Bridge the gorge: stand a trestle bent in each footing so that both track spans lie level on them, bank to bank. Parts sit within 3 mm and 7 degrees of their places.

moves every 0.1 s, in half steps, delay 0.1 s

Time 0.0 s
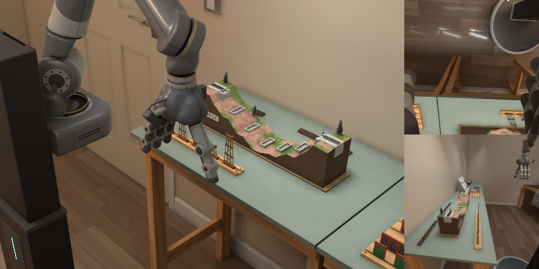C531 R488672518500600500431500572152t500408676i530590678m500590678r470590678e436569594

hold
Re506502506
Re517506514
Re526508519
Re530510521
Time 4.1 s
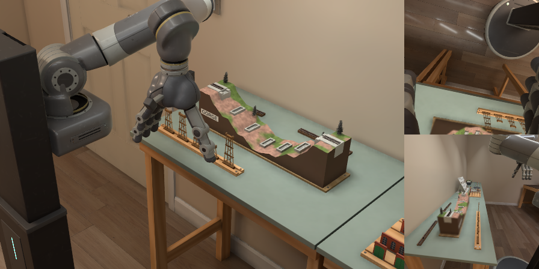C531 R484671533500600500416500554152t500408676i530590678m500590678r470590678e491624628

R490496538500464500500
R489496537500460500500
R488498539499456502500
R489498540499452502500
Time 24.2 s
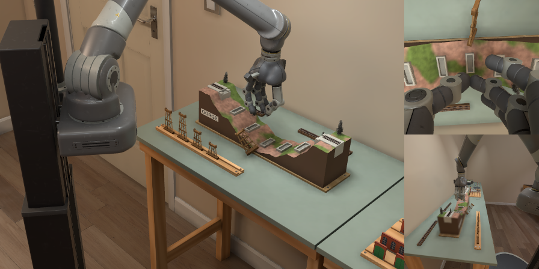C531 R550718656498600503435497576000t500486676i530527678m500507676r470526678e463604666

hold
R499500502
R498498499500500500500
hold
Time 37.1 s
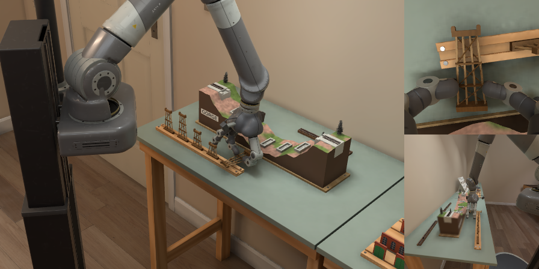C531 R529748634489599498445496583029t500471658i530605671m500524660r470605671e484594636

R500458500
R501472498499502502500
R502482496499504502500
R502486496498506504500
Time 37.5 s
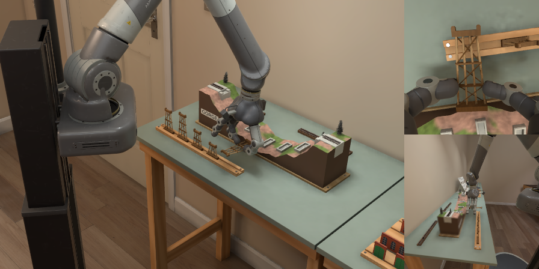C531 R529741634489599498446496584029t500471658i530604671m500524660r470605671e481590635

R503486495495510504500
R502488492495514504500
R503488490497518505500
R504490489496520507500
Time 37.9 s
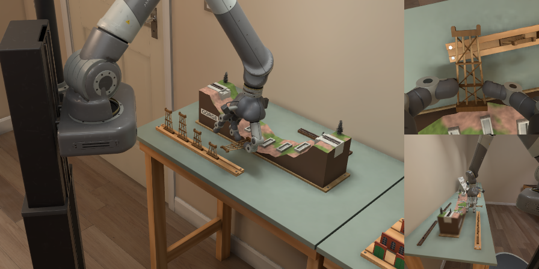C531 R530737633486599497454496589029t500471658i530604671m500524660r470605671e480590635

R505492487495522509500
R505496487494526511500
R508496486496530511500e519520511
R507498483495534513500
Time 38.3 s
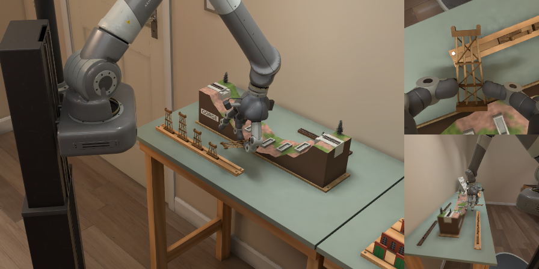C531 R531736630478598496472497596029t500471658i530604671m500524660r470605671e483593637

R507500483497536514500
R507500483497536514500
R505500482498536515500
R504500484500536516500
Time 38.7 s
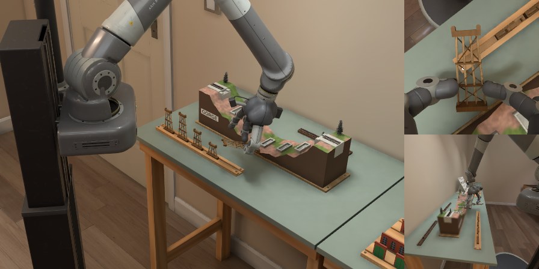C531 R532735627467595501499498600029t500471658i530604671m500524660r470604671e489598636

R507502483500536516500
R507502483501538514500
R505500482501538514500e528522481
R503500481503536515500e528522479
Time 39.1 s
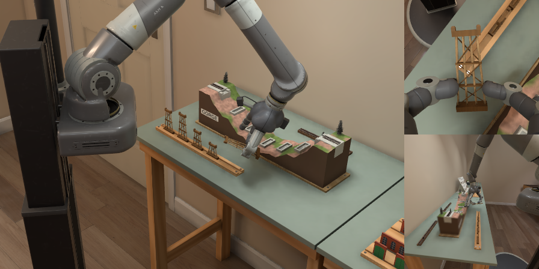C531 R533735623459590513528500596029t500471658i530604671m500524660r470604671e496603632

R505502482506536515500e529520473
R505502482507536513500e528518470
R502500483507534513500
R501500489504522509500
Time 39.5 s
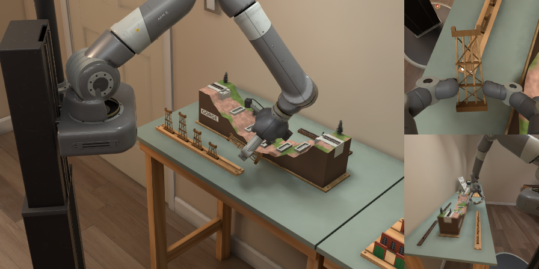C531 R534735620455585528554501584029t500471658i530604671m500524660r470604671e502607625

hold
hold
hold
R502500492503514504500
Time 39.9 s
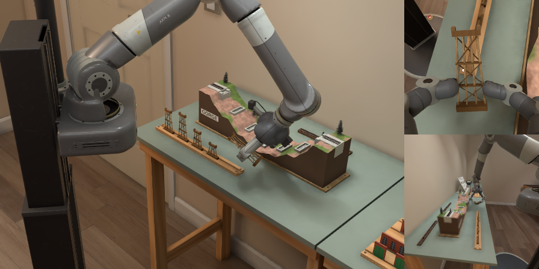C531 R534735619454583532559501581029t500471658i530604671m500524660r470604671e503607624

R504500484507532508500
R504500480509538512500
R502500480511536513500
R501502482512536511500e519514465
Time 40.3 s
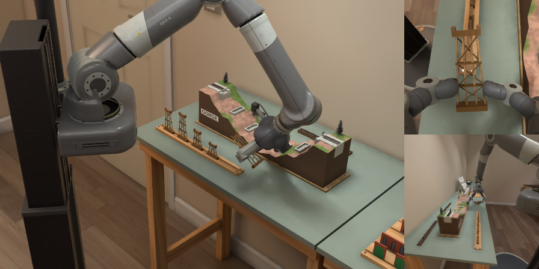C531 R535735616457579544573502568029t500471658i530604671m500524660r470604671e505609619

R503502481511538509500
R503502481511538509500
R501500482514536508500
R501502482514536508500
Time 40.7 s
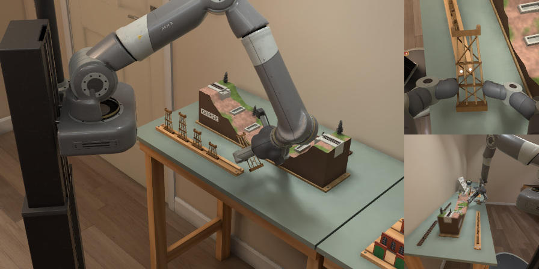C531 R536736612468570564591504542029t500471658i530604671m500524660r470604671e510612608

R501502482512538507500
R501502482513538505500
R501500482514536503500e508508465
R501500482515536502500e507510467
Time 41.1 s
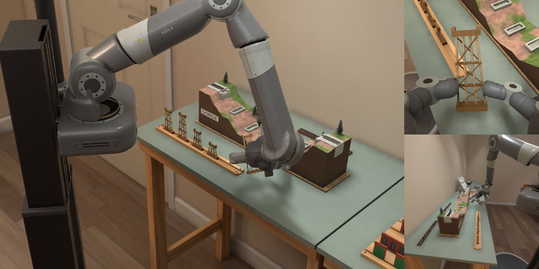C531 R536736609483563576598505518029t500471658i530604671m500524660r470604671e511612601

R500502484515538502500
R500502484515538502500
R500500484515536502500
R499500486516536500500
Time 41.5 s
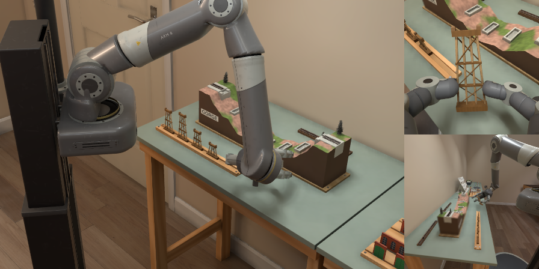C531 R537736606506553584599506490029t500471658i530604671m500524660r470604671e512614593

R501502487515538497500
R500502484515538497500
R499502486514536496500e505516466
R501502487515536494500e505518466
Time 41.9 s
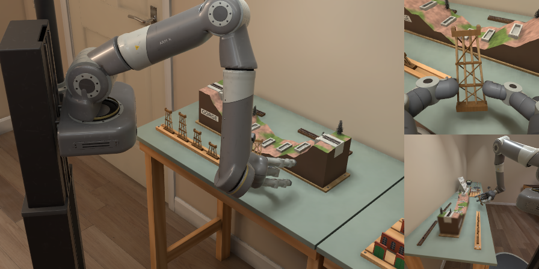C531 R538736602534542584591508460029t500471658i530604671m500524660r470604671e513617583

R500502488515536494500
R499502486513536493500
R501500487514538492500
R500502488512538491500
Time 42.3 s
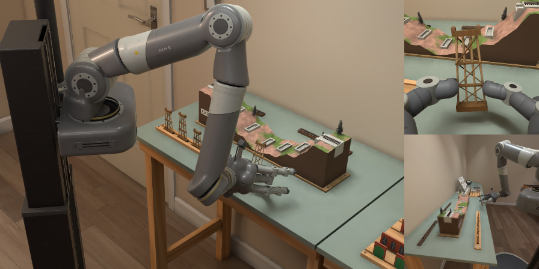C531 R538736599555532577579508439029t500471658i530604671m500524660r470604671e513620576

R500502488512536491500
R501502489512536491500
R502502488510536490500
R501502489509536489500e497546451
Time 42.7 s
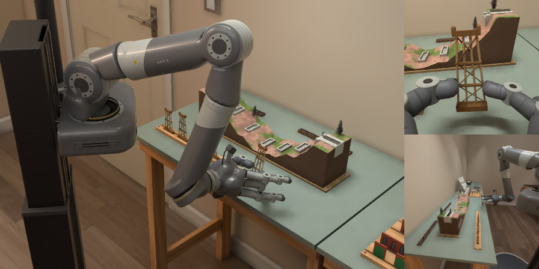C531 R539736596580520557556510418029t500471658i530604671m500524660r470604671e513629562

R501500489509534489500e494548449
R502500488506530489500e490546449
R503502486506526489500e489546450
R502502488505522491500
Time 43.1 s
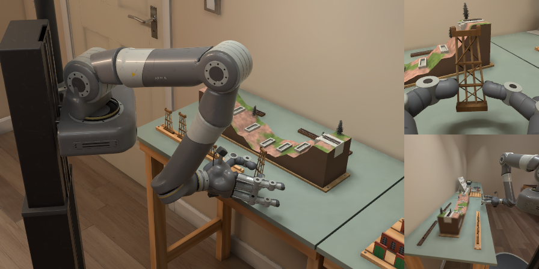C531 R540736592593510536535511407029t500471658i530604671m500524660r470604671e511639551

R504504489504518493500
R504504489504516493500e483534456
R502504488503512495500e477534455
R502508488502508496500e478528461
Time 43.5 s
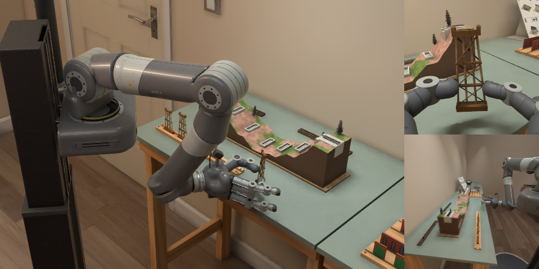C531 R541737589597504523522512403029t500471658i530604671m500524660r470604671e507647542

R504510489499506497500e482522470
R503514490
R503516490501500498500
R502524492
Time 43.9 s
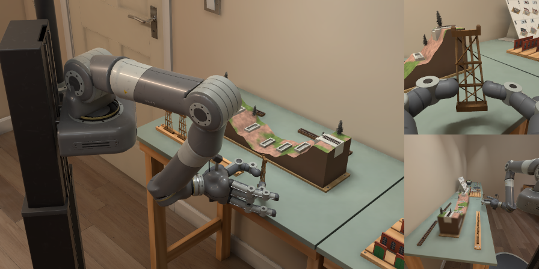C531 R542739587598502519519511402029t500471658i530604671m500524660r470604671e505652537

R501528494
R500518496
R501504498499500502500
R500500500
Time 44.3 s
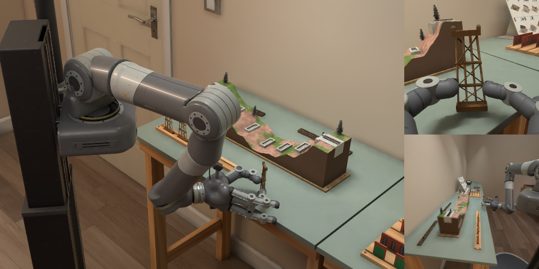C531 R542744586598502519519512403029t500471658i530604671m500524660r470604671e505655537

R499500502
hold
R500502500
R500504500501496498500
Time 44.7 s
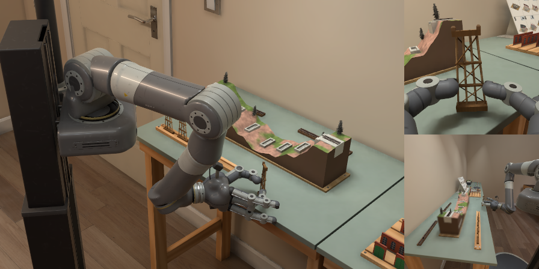C531 R542744586598503519519512403029t500471658i530604671m500524660r470604671e505655537

R498506499499494497500
R498506499499494497500
R500506500
R500506500500496500500
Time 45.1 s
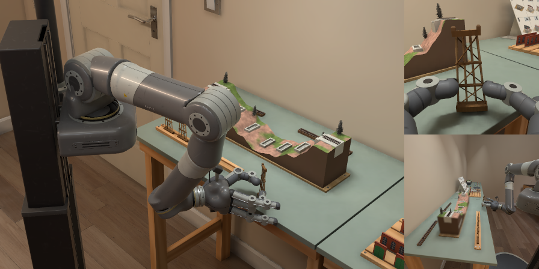C531 R542745586597501523523511403029t500471658i530604671m500524660r470604671e505656537

hold
hold
hold
R500504500
R500508500
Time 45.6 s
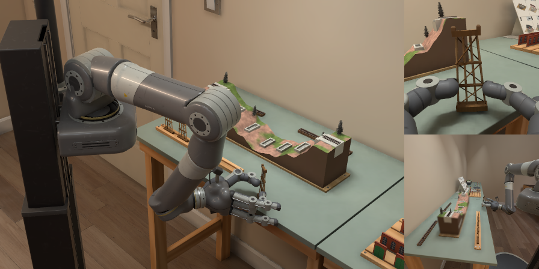C531 R542746586597501524524511404029t500471658i530604671m500524660r470604671e505657537

hold
hold
hold
Rt500501499m500497499
Rt500501500m500499500
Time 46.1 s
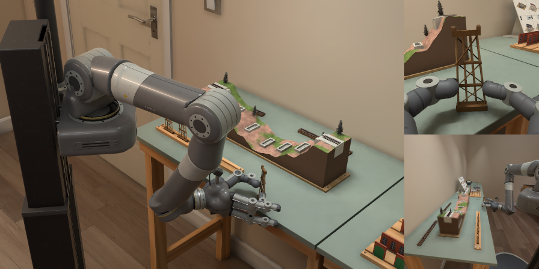C531 R542747586597501524524511404030t500471658i530604671m500524660r470604671e505657537

Rt500498500m500502500
Rt500497500m500503500
Rt500495500m500505500
Rt500493500i500506497m500508500r500506497
Ri500512492r500513492
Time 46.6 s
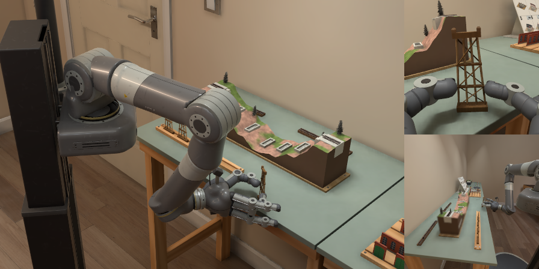C531 R542747586597501524524511404038t500467658i530605671m500529660r470606671e505657537

Ri500514490m500505500r500515490
Ri500513490r500512491
Ri500509493r500508493
Ri500506495
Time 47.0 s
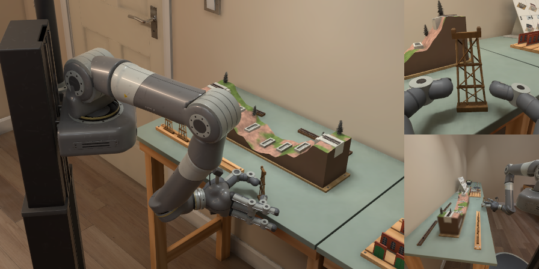C531 R542747586597501524524511404047t500464658i530621660m500534660r470621660e505657537

Rr500503497
Ri500502498r500505496
hold
Rr500504496
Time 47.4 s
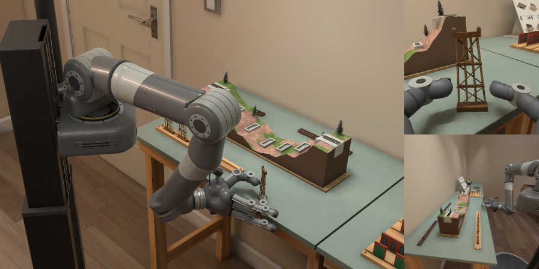C531 R542747586597501524524511404047t500463658i530624657m500534660r470623659e505657537

Rr500501499
hold
hold
R500488500
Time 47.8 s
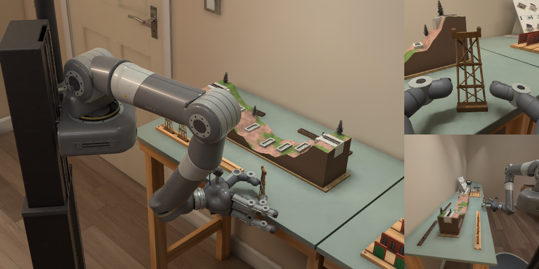C531 R542747586597501524524511404047t500463658i530624657m500534660r470625657e505657537

R500474500
R499468502
R499464502
R500458500
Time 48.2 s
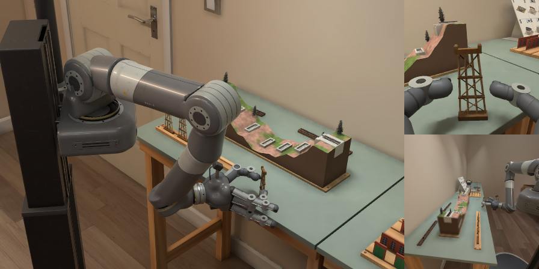C531 R542740586597501524524511404047t500463658i530624657m500534660r470625657e504650537

R501452498
R500450500
R497450501
R496450500e491450509
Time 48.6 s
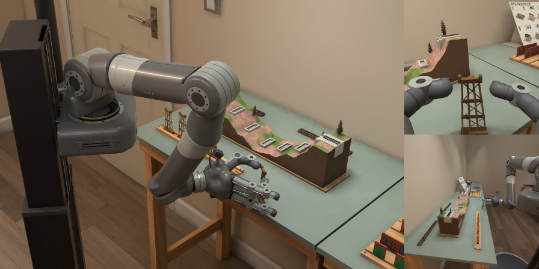C531 R542729586597502524524511404047t500463658i530624657m500534660r470625657e503638539

R492450498e490450510
R490458497e486460504
R490468497e487470499
R495482497e490486497
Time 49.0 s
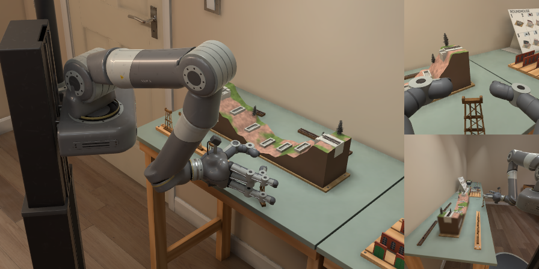C531 R540720585597502524524511404047t500463658i530624657m500534660r470625657e501628541

R500496500501500498500e497500496
R502500501e501506498
R500500500
R500498500
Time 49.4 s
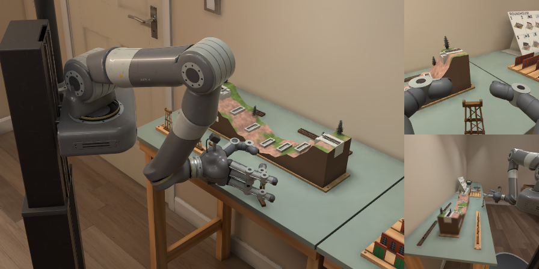C531 R539719585597501524524511404047t500463658i530624657m500534660r470625657e501628541

R503484499
R505470498
R505474498497500501500
R507482499495498502500
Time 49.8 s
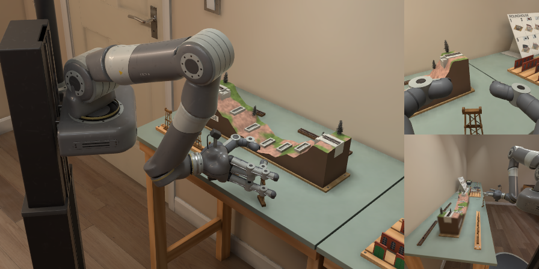C531 R540715585597501524524511404047t500463658i530624657m500534660r470625657e500624543

R507486499491492504500
R505488498487488507500
R505490498481484510500
R508490498474480513500
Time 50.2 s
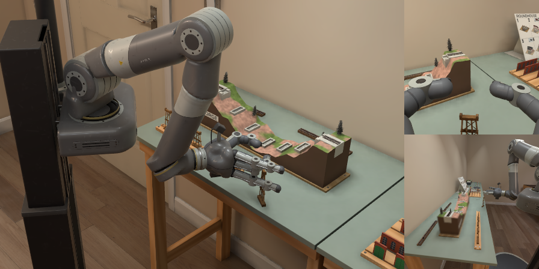C531 R542712585594509532532502405047t500463658i530624657m500534660r470625657e499610554

R511488497471476516500
R511488497468474517500
R509488496465474517500
R511488497465474517500
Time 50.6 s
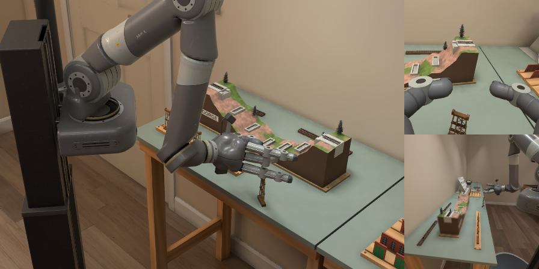C531 R544711584586526545549488414047t500463658i530624657m500534660r470625657e495597566

R511488497467474518500
R511488497467474518500
R513490498465474517500
R513490498465474517500
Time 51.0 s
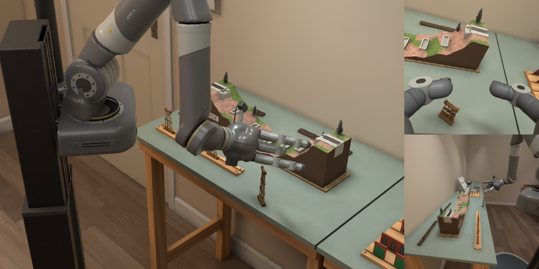C531 R546708584569551551570474433047t500463658i530624657m500534660r470625657e482581582

R512490500465474517500
R512490500465474517500
R514490499465474517500
R514490499465474517500
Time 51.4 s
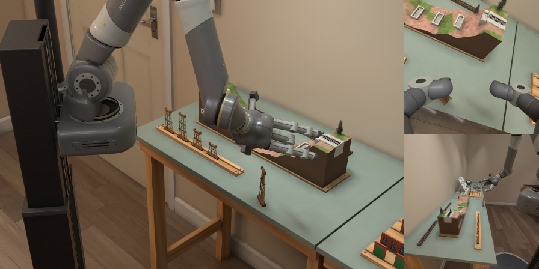C531 R548707583553570549583470453047t500463658i530624657m500534660r470625657e475577589

R513490501466472516500
R513490501468474517500
R512492502467474518500
R512492502465474517500
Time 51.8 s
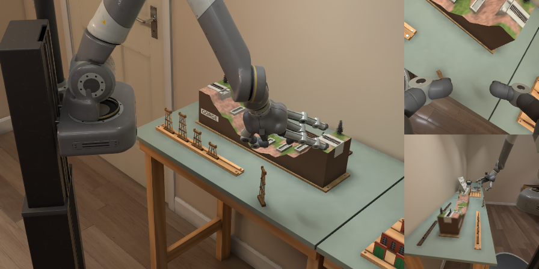C531 R551705583531588536595474482047t500463658i530624657m500534660r470625657e471574597

R512494502466474516500
R511494501468474517500
R512492502468474517500
R512492502469476515500e515516552
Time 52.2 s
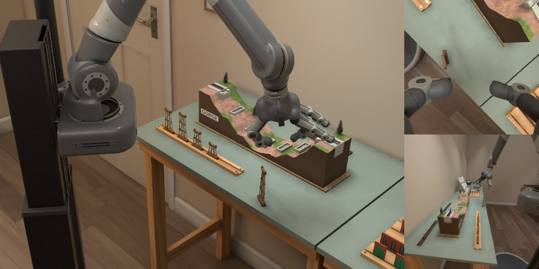C531 R553703583514598517598484507047t500463658i530624657m500534660r470625657e473576606

R510494503474480513500
R511496501480484512500
R510496499486490508500
R507494499494494503500
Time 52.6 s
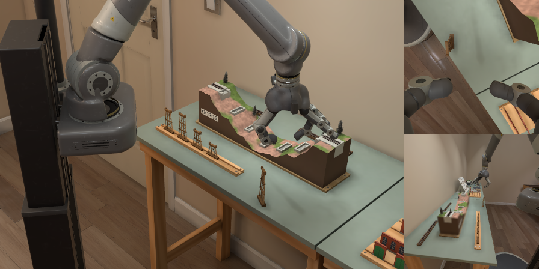C531 R556702583505600502598495521047t500463658i530624657m500534660r470625657e476579614

R504496500497498501500
hold
hold
R500482500
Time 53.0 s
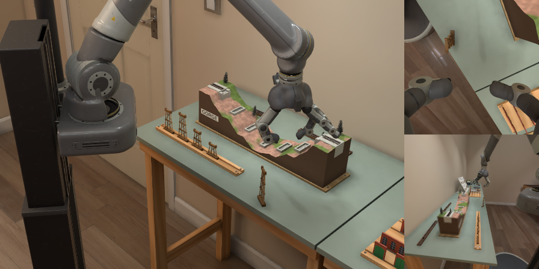C531 R556701583504600501597496522047t500463658i530624657m500534660r470625657e476579614

R498462499
R498442499
R500430500
R500430500
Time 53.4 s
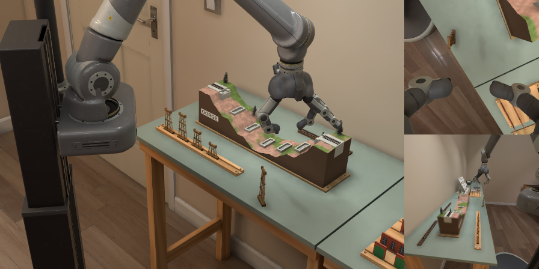C531 R556689582505600501597495522047t500463658i530624657m500534660r470625657e470575612

R500442500
R500458500
R500474500
R500486500
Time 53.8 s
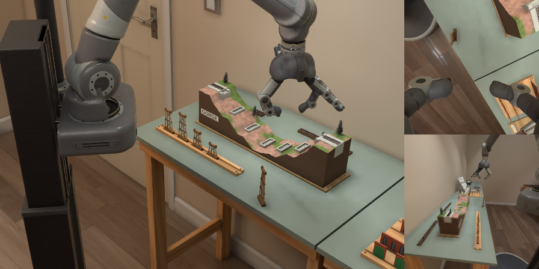C531 R556679583504600501597495522047t500463658i530624657m500534660r470625657e466573611

hold
hold
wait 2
R500502500
R500504500
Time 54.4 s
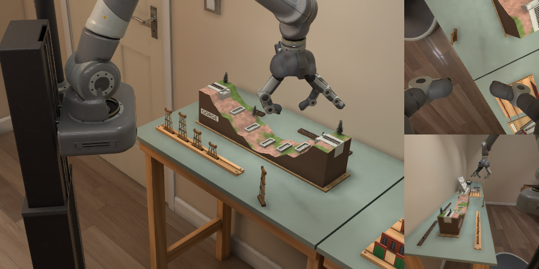C531 R556679583504600501597496522047t500463658i530624657m500534660r470625657e466573611

R497506501501500503500
R496508500
R496510500501500503500e503500490
R495512502501500503500e502498483
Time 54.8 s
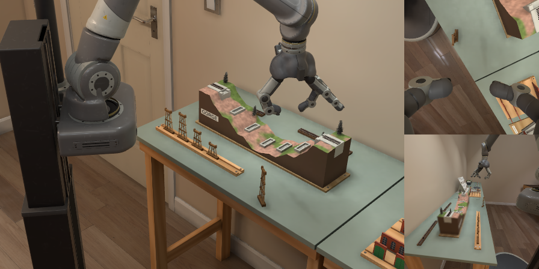C531 R555681583503600502597497522047t500463658i530624657m500534660r470625657e467573610

R493512501501500503500e503500486
R492514502502502505500e503500486
R491514504e505500482
R492514502502500505500e503498481
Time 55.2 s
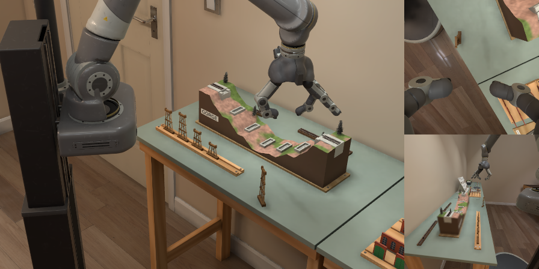C531 R554684583500600502598500521047t500463658i530624657m500534660r470625657e468573606

R491514504502500505500e504500480
R491516504e503500479
R490514506503502504500e501498478
R490512506503502504500e502498476
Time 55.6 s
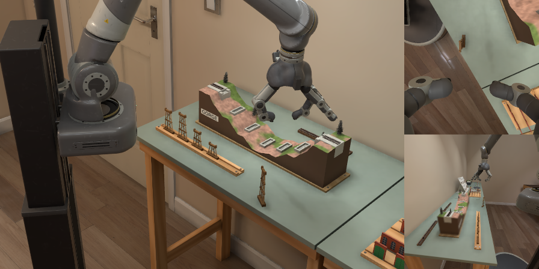C531 R552687584497600503598502521047t500463658i530624657m500534660r470625657e468573603

R491512504503500504500e500500475
R490510506e500500475
R491506509501500503500e498498474
R492504507501500503500e497498473
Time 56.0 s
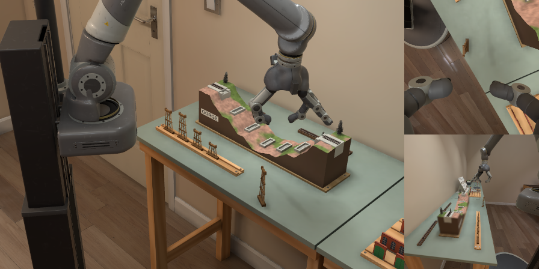C531 R550689585494600505598505521047t500463658i530624657m500534660r470625657e468573598

R493502505e497498473
R493500508502500501500e494498474
R495498509e494498474
R493498508e491498475
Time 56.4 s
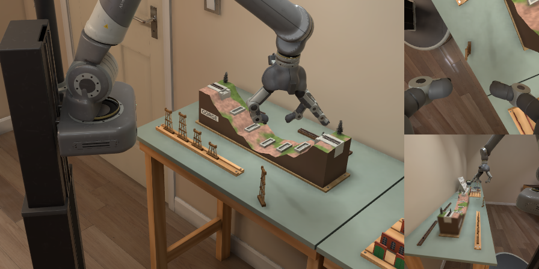C531 R548690587493600505598506521047t500463658i530624657m500534660r470625657e467572590

R496494507501500498500e490496476
R496492507e489496478
R497490505499498497500e488496480
R499490506499498497500e486498481
